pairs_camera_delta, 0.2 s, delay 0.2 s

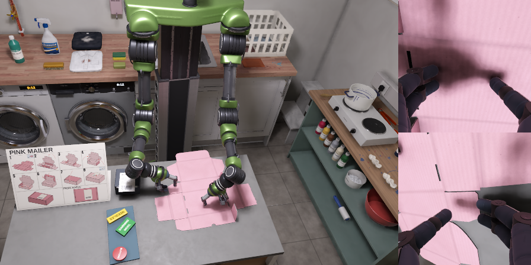R -149 273 1571, 37 60 71, -91 37 17, 34, tips 0 -26 145, 12 24 147, -12 25 147. L 73 351 1557, -10 67 73, -97 11 -23, 69, tips 0 43 145, 12 -43 146, -12 -42 147. Base. Camera 1354, 9 -71 -70

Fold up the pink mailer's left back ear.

R: position x=+3 y=+13 z=+13 rotation rx=+0.1 ry=+0.2 rz=-1.1 grip=+1 thumb thumb_x=+0 thumb_y=+0 thumb_z=+0 index index_x=+0 index_y=+0 index_z=+0 middle middle_x=+0 middle_y=+0 middle_z=+0 | L: position x=+0 y=+6 z=+8 rotation rx=+0.6 ry=+0.1 rz=-0.3 grip=+2 thumb thumb_x=+0 thumb_y=+1 thumb_z=+1 index index_x=+0 index_y=+1 index_z=+2 middle middle_x=+0 middle_y=+0 middle_z=+0 | base forward=+0 left=+0 turn_left=+0.0
